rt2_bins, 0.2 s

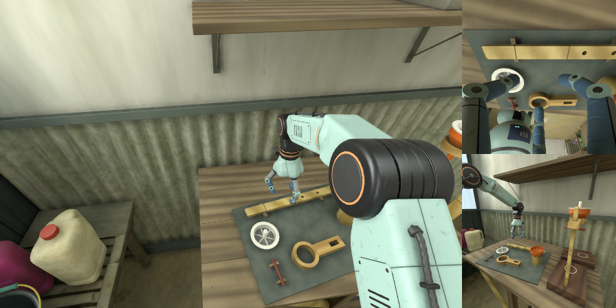R 538 176 140, -16 -11 -98, 7 -99 10, 67, tips 0 -42 146, 36 21 147, -36 21 147. Base. Head 16 43. Camera 52 233 738, 70 20 -68, 28 -96 0

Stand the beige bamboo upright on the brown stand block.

0 134 126 118 117 122 71 134 128 128 128 128 128 128 128 128 128 128 128 128 128 128
